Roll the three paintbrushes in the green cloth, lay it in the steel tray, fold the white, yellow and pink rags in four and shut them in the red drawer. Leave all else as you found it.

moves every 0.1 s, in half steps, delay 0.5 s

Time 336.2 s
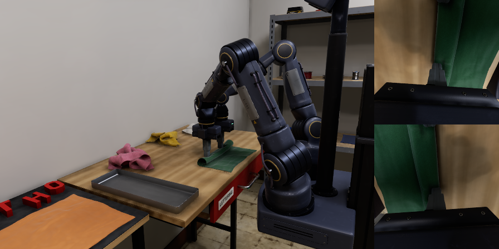C514 R534606551500600500415500553000e599503549 L516606524500600500584500446000e536506460

R505500496
hold
hold
hold
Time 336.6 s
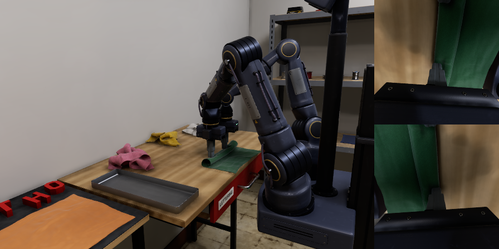C514 R538606548500600500415500553000e602502549 L521606521500600500584500446000e538505457

hold
hold
hold
hold
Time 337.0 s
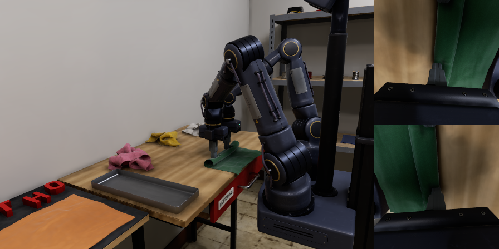C514 R540606547500600500415500553000e604502549 L522606520500600500584500446000e539504456

R500502497 L502504499
R500504497
L503504498
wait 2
R506502495 L506504495
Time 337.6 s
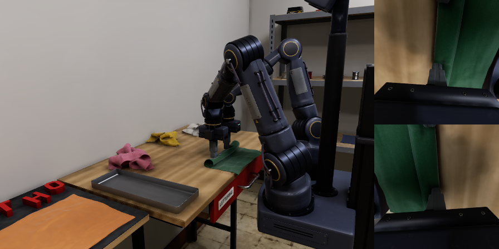C514 R540606547500600500415500553000e604502549 L522606520500600500584500446000e539504456

R511502495 L510504493
R514504492 L512504493
R514504492 L512504493
R514502492 L513504491
